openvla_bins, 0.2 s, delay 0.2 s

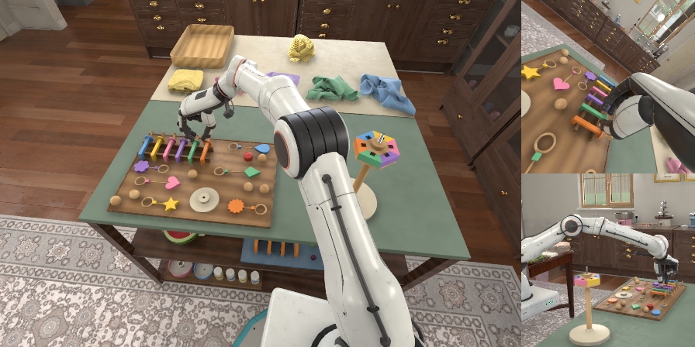R -221 -133 911, -14 60 79, -99 -17 -4, 20, tips 22 46 176, 34 87 178, 9 87 178, -14 57 94, -30 56 85. Base. Camera 1513, 0 -61 -79

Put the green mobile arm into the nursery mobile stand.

121 135 132 128 128 128 37 128 128 128 128 128 128 128 128 128 128 128 128 128 128 128 128 128 128
